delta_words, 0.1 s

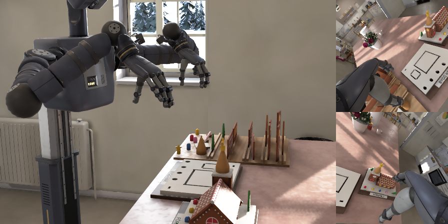R -48 233 1205, 5 100 3, 86 -2 -52, 96, tips 15 -12 123, 21 106 124, 4 106 125, -13 107 122, -28 104 102. L 90 249 1628, 0 100 0, -82 0 58, 80, tips 15 1 124, 24 -91 125, 6 -95 125, -10 -40 66, -21 -39 60. Base. Camera 1480, 0 22 98, 100 2 0

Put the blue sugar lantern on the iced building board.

R right 1 up 7 away 1 tipaway 3 tipright 7 L right 8 down 15 away 21 cw 10 close 20t500487500i500512500m500512500r500500500l500500500 B500500500
